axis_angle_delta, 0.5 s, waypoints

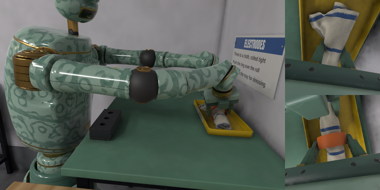R 712 -38 904, 19 52 -83, 98 -3 21, 67. L 719 42 889, 26 -1 -97, 96 -5 26, 35. Base. Camera 446 -752 1184, -5 95 -30, 100 6 3

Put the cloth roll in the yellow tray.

right position: -0.2 0.0 -0.2; rotation: 0.68 -0.65 -0.34 0.1; gripper: 5.2
left position: -0.1 0.1 -0.3; rotation: -1.00 -0.06 0.02 1.9; gripper: 2.7
base: 0.0 0.0 0.0
